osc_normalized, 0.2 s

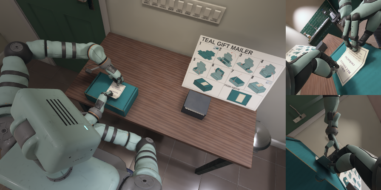R 442 82 904, 76 -7 -64, 63 -11 76, 0, tips 14 33 104, 19 41 105, 4 44 104. L 525 79 900, 0 -9 -100, 6 99 -9, 0, tips 12 -40 101, 20 -44 106, 3 -43 105. Base. Camera 91 -223 1686, 46 17 -87, 38 -93 2

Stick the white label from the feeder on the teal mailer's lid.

[-0.003, 0.005, -0.003, 0.005, 0.005, 0.000, 1.00, 0.000, 0.000, 0.000, 0.000, 0.000, 0.000, 0.000, 0.000, 0.000, 0.001, -0.011, -0.064, 0.000, 0.000, 0.000, 1.00, 0.000, 0.000, 0.000, 0.000, 0.000, 0.000, 0.000, 0.000, 0.000, 0.000, 0.000, 0.000]
